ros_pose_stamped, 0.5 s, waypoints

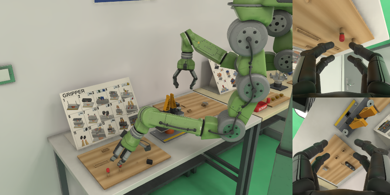R 473 -105 262, 0 8 -100, 89 46 4, 60, tips 19 -38 146, 18 38 147, -18 38 146, -18 -38 146. L 492 409 82, 49 28 -82, -50 87 0, 32, tips 19 24 147, 18 -24 146, -18 -24 146, -18 24 146. Base. Camera -190 1054 762, 57 -72 -40, -78 -62 -2
right_pose: {position: {x: 0.4726, y: -0.1048, z: 0.2624}, orientation: {x: -0.518, y: -0.855, z: -0.034, w: 0.021}}
right_gripper: {position: 0.0600}
right_thumb: {thumb_x: 0.0186, thumb_y: -0.0379, thumb_z: 0.1464}
right_index: {index_x: 0.0184, index_y: 0.0381, index_z: 0.1469}
right_middle: {middle_x: -0.0184, middle_y: 0.0378, middle_z: 0.1465}
right_ring: {ring_x: -0.0184, ring_y: -0.0377, ring_z: 0.1464}
left_pose: {position: {x: 0.4922, y: 0.4093, z: 0.0823}, orientation: {x: -0.248, y: 0.922, z: 0.075, w: 0.287}}
left_gripper: {position: 0.0324}
left_thumb: {thumb_x: 0.0188, thumb_y: 0.0245, thumb_z: 0.1466}
left_index: {index_x: 0.0184, index_y: -0.0240, index_z: 0.1463}
left_middle: {middle_x: -0.0184, middle_y: -0.0240, middle_z: 0.1464}
left_ring: {ring_x: -0.0184, ring_y: 0.0238, ring_z: 0.1463}
base: {forward: 0.0000, left: 0.0000, turn_left: 0.000}

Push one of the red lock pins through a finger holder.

right_pose: {position: {x: 0.4556, y: -0.1705, z: 0.2613}, orientation: {x: -0.006, y: -0.997, z: -0.078, w: -0.015}}
right_gripper: {position: 0.0605}
right_thumb: {thumb_x: 0.0186, thumb_y: -0.0380, thumb_z: 0.1462}
right_index: {index_x: 0.0184, index_y: 0.0384, index_z: 0.1468}
right_middle: {middle_x: -0.0184, middle_y: 0.0371, middle_z: 0.1464}
right_ring: {ring_x: -0.0184, ring_y: -0.0371, ring_z: 0.1462}
left_pose: {position: {x: 0.4922, y: 0.4090, z: 0.0821}, orientation: {x: -0.246, y: 0.923, z: 0.076, w: 0.287}}
left_gripper: {position: 0.0332}
left_thumb: {thumb_x: 0.0188, thumb_y: 0.0247, thumb_z: 0.1463}
left_index: {index_x: 0.0184, index_y: -0.0248, index_z: 0.1461}
left_middle: {middle_x: -0.0184, middle_y: -0.0248, middle_z: 0.1463}
left_ring: {ring_x: -0.0184, ring_y: 0.0246, ring_z: 0.1461}
base: {forward: 0.0004, left: -0.0004, turn_left: 0.000}
